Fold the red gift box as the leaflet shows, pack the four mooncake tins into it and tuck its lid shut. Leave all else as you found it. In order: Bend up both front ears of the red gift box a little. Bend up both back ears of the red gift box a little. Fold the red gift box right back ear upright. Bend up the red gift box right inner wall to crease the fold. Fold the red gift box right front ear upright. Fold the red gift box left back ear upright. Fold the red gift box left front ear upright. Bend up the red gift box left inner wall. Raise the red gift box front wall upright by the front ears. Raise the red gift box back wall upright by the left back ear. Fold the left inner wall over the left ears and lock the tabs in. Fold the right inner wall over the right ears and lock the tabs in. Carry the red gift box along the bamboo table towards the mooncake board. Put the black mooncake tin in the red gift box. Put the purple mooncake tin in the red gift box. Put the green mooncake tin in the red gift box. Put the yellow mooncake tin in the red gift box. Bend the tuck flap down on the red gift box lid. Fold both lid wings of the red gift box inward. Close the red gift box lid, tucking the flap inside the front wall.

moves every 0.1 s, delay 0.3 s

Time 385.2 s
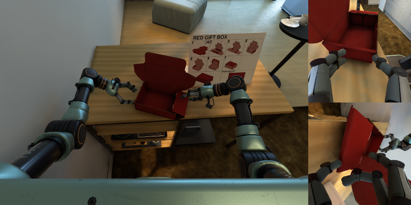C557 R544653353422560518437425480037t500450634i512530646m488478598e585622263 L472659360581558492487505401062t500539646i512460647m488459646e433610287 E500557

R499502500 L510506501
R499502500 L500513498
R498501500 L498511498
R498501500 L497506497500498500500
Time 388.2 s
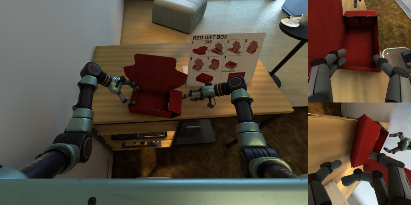C557 R546656355421559517438424479036t500450634i512530646m488478598e585621266 L475653356572570500489510401066t500542645i512460647m488459646e436618277 E500557

L520520501500501506500
L506531499
L499537498
L498536499501500500500
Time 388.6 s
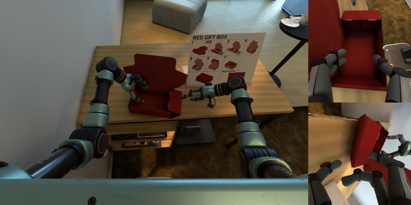C557 R546656355421559517438424479036t500450634i512530646m488478598e584621266 L489654358561579497484508402066t500542645i512460647m488459646e450615280 E500557

L500527499
L500517499
L500512499
L499508499
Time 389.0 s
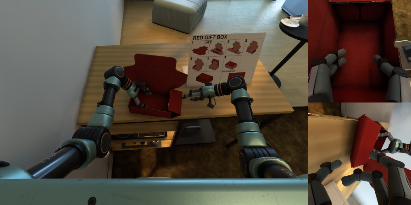C557 R546656355421559517438424479036t500450634i512530646m488478598e585621266 L491669358559580496483508402066t500542645i512460647m488459646e452615281 E500557

R499499499 L499510498t500498501
L499512498m500500501
L502512497500497501500t500497502
L505512496500493501500t500496502
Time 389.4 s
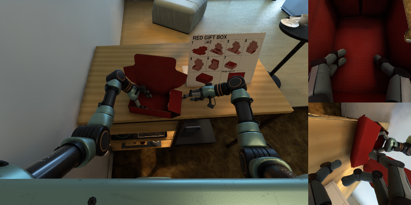C557 R546656355421559517438424479036t500450634i512530646m488478598e584621266 L491674359559580497483508402066t500543645i512460647m488459646e451614283 E500557

L508512494500490500500t500495502
L511513493501490500500m500499502
L511513493501491500500
L508513493500492500500t500504499m500501500
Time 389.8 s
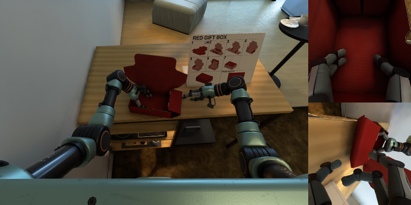C557 R546656356421559517438424479036t500450634i512530646m488478598e585621267 L492674360559581499487508401066t500542646i512460647m488459646e452615282 E500557

L504513495500496500500t500509498m500504498
L500512496500501501500t500514497m500506497
Lt500516498m500508498
Lt500516499m500508499
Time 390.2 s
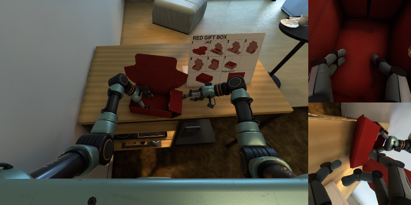C557 R546656356421559517438424479036t500450634i512530646m488478598e584621267 L495674359559580507500508400062t500537646i512460647m488456647e454618277 E500557

Lt500515502m500506502
hold
hold
hold
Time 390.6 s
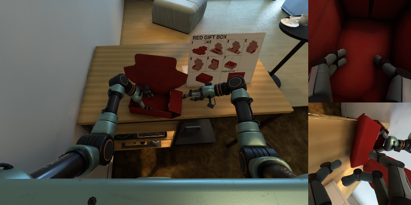C557 R546656355421559517438424479036t500450634i512530646m488478598e584621266 L495674359559580507500508400066t500544643i512460647m488461644e454618276 E500557

L499502495t500495501i500504500
L500492495501500500500t500487501i500512500m500512501
L501478497m500512500
L500464498501501500500t500488500i500512500m500512500
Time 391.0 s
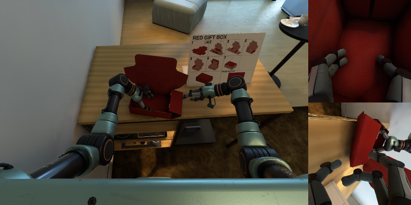C557 R546656355421559517438424479036t500450634i512530646m488478598e584621267 L495674359559580506500508400072t500551645i512460647m488463646e454618277 E500557

L497458498503505502500t500488500i500506500m500506500
L494457499506510503500t500488500i500506500m500504500
L491469500511517505500i500502500m500501500
L488483500515524508500t500487497i500513497m500511497
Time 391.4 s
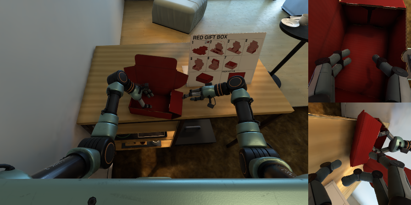C557 R546656355421559517438424479036t500450634i512530646m488478598e585621265 L496665357559581507499509400049t500538646i512471647m488473647e456619273 E500557

L485491500517528509500t500496500i500502500m500501500
L485494499517528509500t500490497i500507498m500506498
L485496500517527510500t500502501i500496501m500495501
L486497500517527510500
